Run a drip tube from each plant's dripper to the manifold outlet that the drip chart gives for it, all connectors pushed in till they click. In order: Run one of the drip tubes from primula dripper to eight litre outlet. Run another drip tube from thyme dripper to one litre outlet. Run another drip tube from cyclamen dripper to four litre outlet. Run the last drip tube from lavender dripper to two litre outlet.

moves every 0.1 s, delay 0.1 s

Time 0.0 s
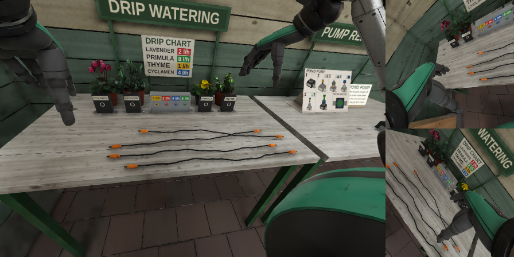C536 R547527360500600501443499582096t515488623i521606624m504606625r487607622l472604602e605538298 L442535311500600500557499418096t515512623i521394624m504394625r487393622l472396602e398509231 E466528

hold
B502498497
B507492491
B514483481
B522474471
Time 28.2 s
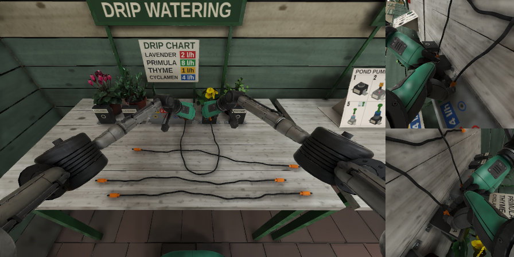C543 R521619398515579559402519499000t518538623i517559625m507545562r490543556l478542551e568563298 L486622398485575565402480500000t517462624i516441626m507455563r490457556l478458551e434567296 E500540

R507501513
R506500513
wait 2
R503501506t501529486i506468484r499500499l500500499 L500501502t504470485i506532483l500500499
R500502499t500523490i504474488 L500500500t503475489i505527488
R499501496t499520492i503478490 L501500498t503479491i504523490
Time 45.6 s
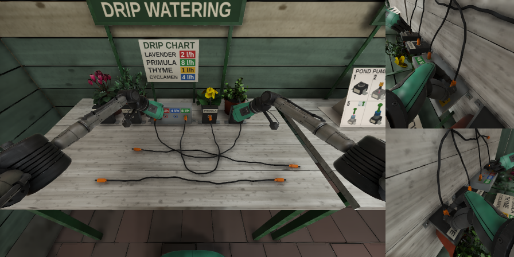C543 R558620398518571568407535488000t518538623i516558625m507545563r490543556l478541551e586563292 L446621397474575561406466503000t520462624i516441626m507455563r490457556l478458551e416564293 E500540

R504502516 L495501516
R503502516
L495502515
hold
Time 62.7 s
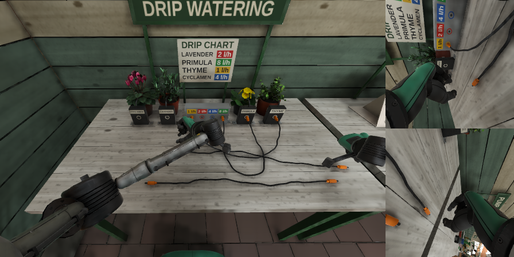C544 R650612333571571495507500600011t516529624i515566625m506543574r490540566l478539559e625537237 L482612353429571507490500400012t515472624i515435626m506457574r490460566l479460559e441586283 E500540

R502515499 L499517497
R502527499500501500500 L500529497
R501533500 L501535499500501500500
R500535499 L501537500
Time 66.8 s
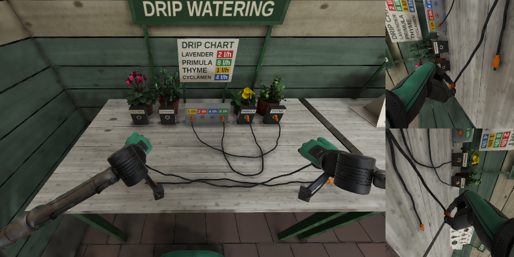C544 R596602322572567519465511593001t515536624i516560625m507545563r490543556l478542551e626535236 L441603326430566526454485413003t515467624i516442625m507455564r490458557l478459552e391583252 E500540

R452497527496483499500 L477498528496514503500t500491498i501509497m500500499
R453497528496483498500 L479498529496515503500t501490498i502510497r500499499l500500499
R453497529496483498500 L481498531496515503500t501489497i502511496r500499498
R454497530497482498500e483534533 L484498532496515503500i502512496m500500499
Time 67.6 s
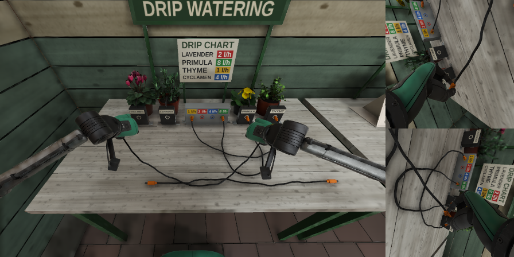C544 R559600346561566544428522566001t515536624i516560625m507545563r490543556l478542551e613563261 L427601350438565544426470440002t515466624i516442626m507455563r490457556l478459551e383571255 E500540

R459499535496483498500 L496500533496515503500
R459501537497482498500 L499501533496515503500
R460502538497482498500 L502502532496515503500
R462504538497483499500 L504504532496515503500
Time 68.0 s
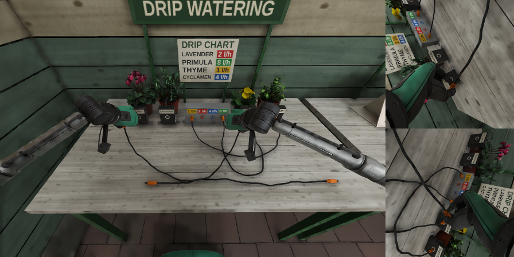C544 R542601361551567553416528546001t515536624i516560625m507545563r490543556l478542551e601568275 L425602364445565552417463458002t515466624i516442626m507455563r490457556l478459551e387570263 E500540

R464506539496483499500 L506507532496515504500
R467509539497482499500 L507510531496515504500
R471511537497482498500t502509497 L508513529495515503500
R476512532497483498500 L507513526496514503500
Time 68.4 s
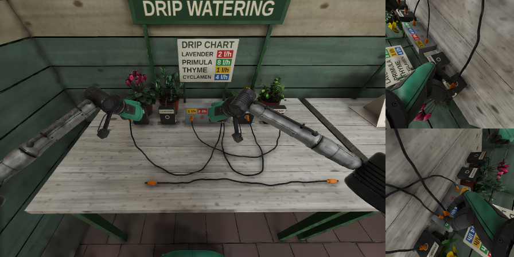C544 R527604376539569560408532523001t515536624i516560625m507545563r490543556l478542551e587567287 L428606377453566558412457478002t515466624i516442626m507455563r490457556l478459551e395570273 E500540

R482512526497485499500 L506512521496513503500
R488510518497487500500 L504511514497511503500
R494507511498490500500 L503507508498509502500t501492498i501508497
R497503506499494499500 L501503504499505501500t501495499i501505499m500500501r500500501
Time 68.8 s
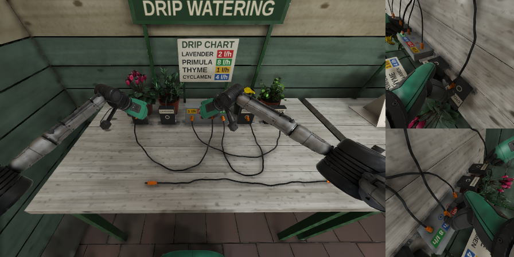C544 R520608386528572564406534503001t516536624i516560625m507545563r490543556l478542551e578566292 L430611384460568562412453496002t515466624i516442626m507455563r490457556l478459551e401569279 E500540

L500501502m500500502r500501502l501500501
L500501500500501500500l501501502
R500500500 L500500500i501507498m500501502r500501502
hold
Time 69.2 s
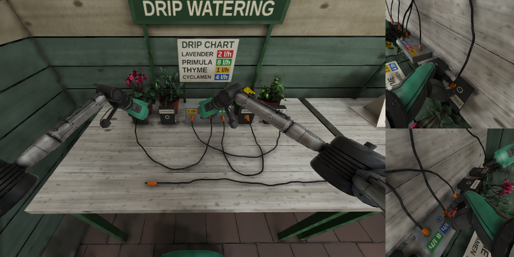C544 R519609387527572564406535499001t516536624i516560625m507545563r490543556l478542551e577566292 L430612385462568563412452499003t515466624i516441626m507455565r490458558l479459553e401569280 E500540

R500500500
hold
hold
R504510502499499500500 L496509501498500500500
R508520504498499500500 L492518504496501500500
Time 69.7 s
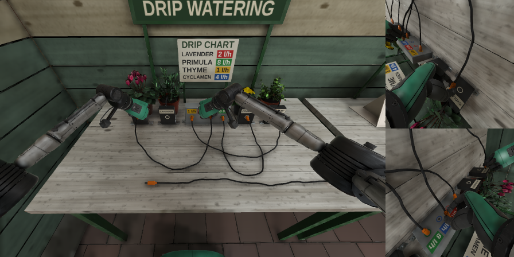C544 R519609387527572564406535499001t516536624i516560625m507545563r490543556l478542551e577566292 L430612386462568563412452499002t515466624i516442626m507456566r490458559l479460553e401569280 E500540

R510524506497499500500 L490523506496502500500
R508520506497499500500 L491519507497502500500
R505514506 L493513505498501500500
R503507505 L496506504
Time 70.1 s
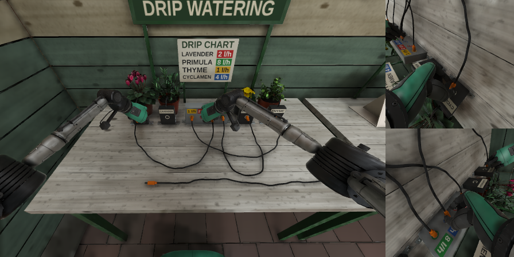C544 R522617389526574562406535497001t516536624i516560625m507545563r490543556l478542551e575567292 L427619387464571560412453503002t515466624i516442626m507456566r490458559l479460553e404569282 E500540

R501502504 L499502503499500500500
R500500504 L500501504
R500500504 L500500504
R500499504 L500500504
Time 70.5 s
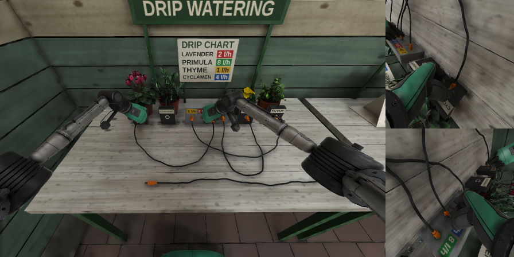C544 R523619391526574562406535497001t516536624i516560625m507545563r490543556l478542551e573567293 L426621389464572559412453504002t515466624i516442626m507456566r490458559l479460553e407569284 E500540

R500499504 L500499504
R499499504 L500499504
R500500503 Lm500500501l500500501
Lt499493498i501508497
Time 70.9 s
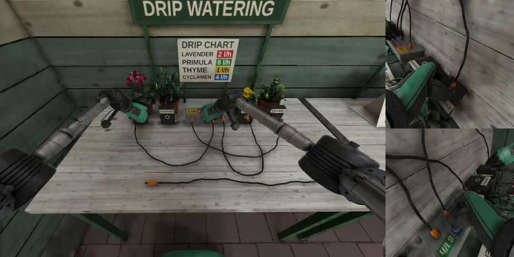C544 R523619393526574562406535497001t517536624i517560625m507545563r490543556l478542551e571567294 L426621391464572559412453504002t516466624i516442626m507456566r490458559l479460553e408568286 E500540

Lt499492498i501509497m500499499r500500499l500499499
Lt499491497i501510497m500499498r500499498
Lt499490496i501510496l500499498
R501500503500499500500t499513496i501486495 L499501502501500500500t500485495i503516494m500500498r500499498
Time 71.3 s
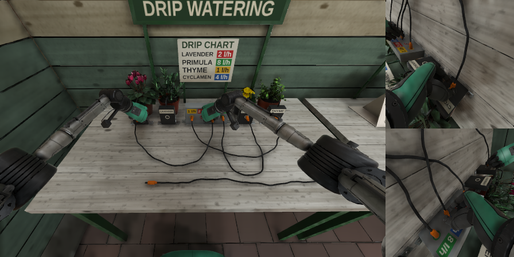C544 R523619393526574562406535497001t517536624i517560625m507545563r490543556l478542551e571567294 L426621391464572559412453504002t516466624i516442626m507455565r490458558l478459553e408568286 E500540

R503500504500497500500t500514495i502485494 L498501504502501500500t500484494i503517493
R503500505t499514495 L498501505503502500500l500500499
R503500506 L498501506
hold
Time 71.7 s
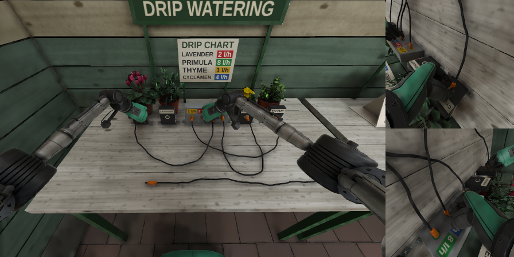C544 R523619394524574562407535494001t518537624i516559624m507545563r490543556l478542551e571567295 L426621392465571561412453504001t516465624i516443625m507455564r490457556l478458551e408569286 E500540

R501500506
hold
hold
hold
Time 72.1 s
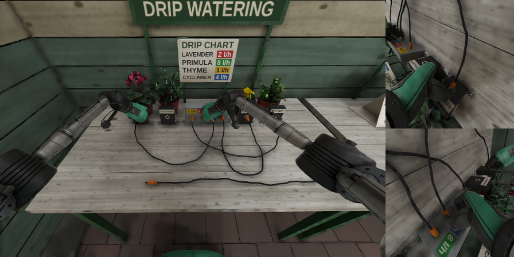C544 R523619394524575562407535494001t517537623i517559624m507545563r490543556l478542551e570566295 L425621392465571561412453504001t516465624i516443625m507455564r490457556l478458551e408569286 E500540

hold
hold
R502500505501500500500t499518493i503481492 L499500504500499500500t499480493i504521491l501500500
R502500506502500500500t501529486i505470485m500500501 L499500505500498500500t501469486i506532483
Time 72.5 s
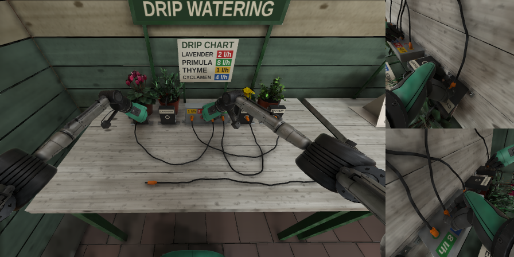C544 R523619394524575562407535494001t517537623i517559624m507545563r490543556l478542551e570566295 L425621392465571561412453504001t516465624i516443625m507455564r490457556l478458551e408569286 E500540

R502501507t502534482i506465481 L499500506t503464481i508537478
R502501507t502534482 L499500507t503464481i508537477
R502500510i506465480m500500499 L498501509
R503500512 L497501511i508538477m500499499
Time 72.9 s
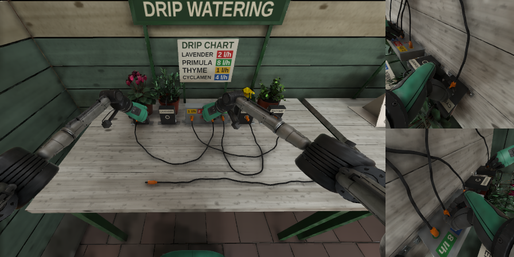C544 R523619395524574563407535494000t518538623i516559625m507545563r490543556l478542551e570566296 L425621393464571560412453503000t516464623i516443625m507455564r490457556l478458551e409568287 E500540

R503500514t501533482 L497500513
R504501515 L497500515
R505501517t502533482 L496501516t504465481
R506502517 L495501517
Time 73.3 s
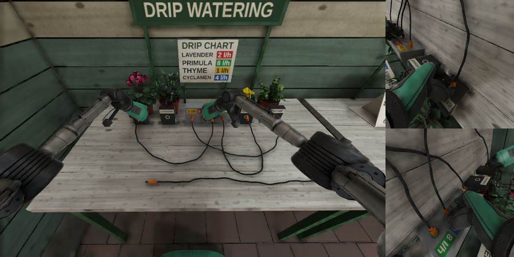C543 R523619398523574563406535494000t519538623i517559625m507545562r490543556l478542551e567566298 L425621395464571560412453504000t517463623i516442626m507454563r490457556l478458551e412567290 E500540

R505502514 L496500514
hold
hold
R503503507 L497501510
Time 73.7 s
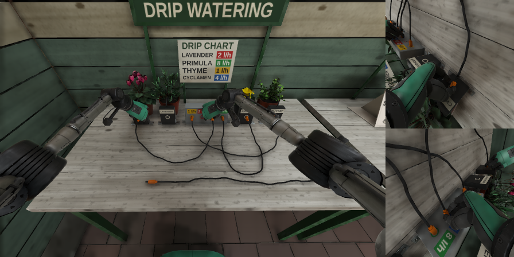C543 R523619398523574563406535493000t519539623i517559624m507545562r490543556l478542551e566565298 L425621396464572560412453504000t518462623i516441626m507454563r490457556l478458551e413567291 E500540

R501503501 L497500508502499500500
R500503501 L496499510
R500503503 L495498511
L495498513
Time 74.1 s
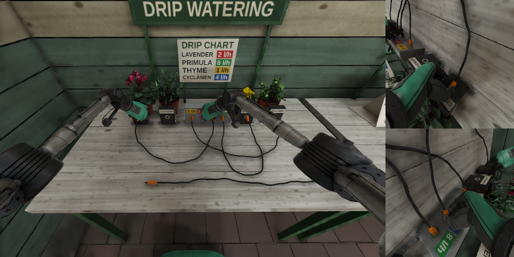C544 R523619396523573564406535494000t518538623i516559624m507545562r490543556l478542551e569566296 L425621395464572560412453504000t518462623i516441626m507454563r490457556l478458551e411567289 E500540

L496498514
R501503505
L496500513
Rt504534481i507466481
L495500513
hold
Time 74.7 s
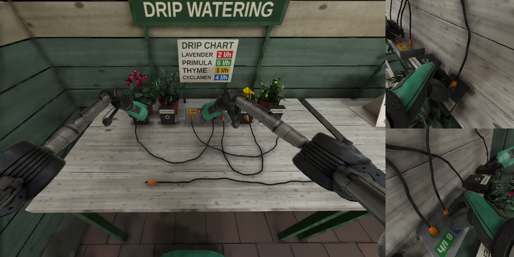C543 R523619397523573564406535494000t517538623i516559624m507545562r490543556l478542551e568566297 L425621395464572560412453504000t519462623i517441626m507454563r490457556l478458551e412567290 E500540

L495499513
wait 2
R500502502t503528486i505472486r500500499l500500499 L498500505t501472487i506533483r500500499
R500501501t502523490i504477490 L500501498t499478491i504528487
R500500498t502519493i503481493 L501501495t500481493i504524490
R500500496t501516494i501484494 L502500494t501483494i503520492
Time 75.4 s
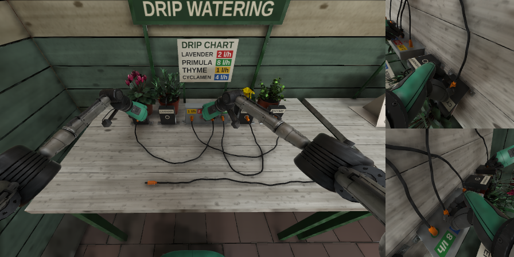C544 R523619396524573564406535494000t518537623i518559625m507545562r490543556l478542551e569566295 L425621393464571561412453503001t517464624i517442626m507455563r490457556l478458551e410568287 E500540

R500501496t501514495i501486495 L501500495t502484494i503517493
R500500497t502511496i502490497 Lt502487496i502514495
Rt502509497i501492498
Ri501491497 L501499497500500500500t503487496i502513495
Rt502511496
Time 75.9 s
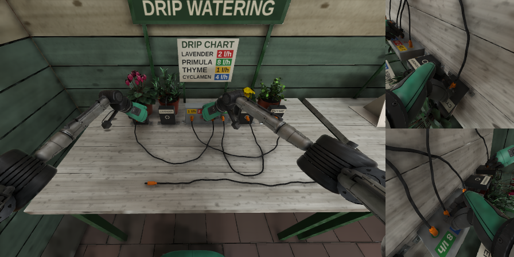C544 R523619394524573564407535495001t516537624i516560625m507545562r490543556l478542550e571567294 L425621392464571561412453502002t515466624i516442626m507455563r490457556l478458551e408569285 E500540

R500500499t502506498i501495498 Lt502493498i501507498
R500500500t500501500i500501500 L501500499t499500500i500501500
R500500500t500499500 Lt500501500i500499500
Rt500499500i500502500 Lt500502500i500499500
Rt501498500i500502500 L500500500t501502500i500498500
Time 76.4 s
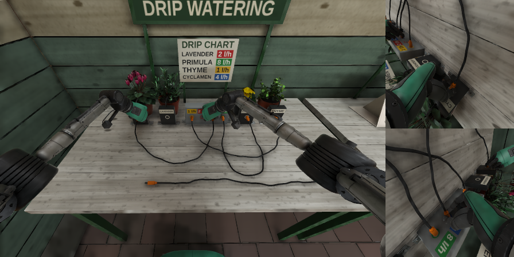C544 R523619395524573564407535495003t516535624i516561625m507545562r490543556l478542550e570567294 L426621392464570561412453502005t515468624i516441626m507455563r490457556l478458551e409569285 E500540

Rt501498500i500503500 Lt501502500i500497500
R500497498500502501500t501497499i500503500 L501497499501497500500t500505500i499494500m500502503r500501504l500500502
R501491493502507501500t500496500i500501500m500500502r500499502l500499501e513498496 L504494495502493499500t500503500m500501504l500501503
R506487486503511502500t499496500i500501500m500499507r500499504l500499503 L507491490504489498500m500501507r500502507l501502506
